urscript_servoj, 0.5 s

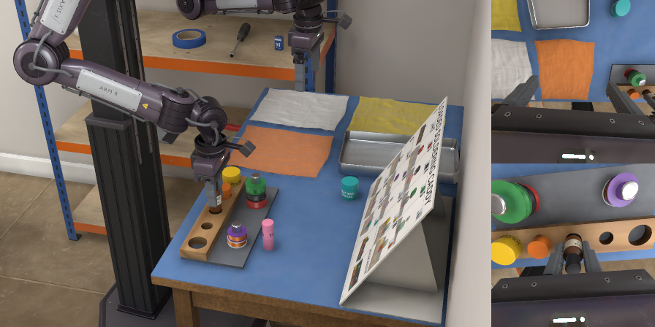R joints -34 16 -9 107 -24 -69 35, 238 -201 848, 0 0 -100, 8 -100 0, 28. L joints -12 0 -17 118 -13 -107 29, 360 107 1024, 0 0 -100, 0 -100 0, 110. Torso joints 945. Base. Camera 809 -1360 1755, -33 78 -54, 93 37 -4
servoj([-0.5855, 0.2865, -0.1617, 1.8685, -0.4219, -1.2080, 0.6133]) # right
rq_move(190) # right
servoj([-0.2077, -0.0085, -0.2924, 2.0585, -0.2311, -1.8696, 0.5062]) # left
rq_move(0) # left
set_torso([0.945])
set_base([0.000, 0.000, 0.0000])

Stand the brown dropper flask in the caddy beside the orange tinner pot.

servoj([-0.5790, 0.2933, -0.1705, 1.8506, -0.4121, -1.1939, 0.6122]) # right
rq_move(196) # right
set_base([0.000, 0.000, 0.0002])
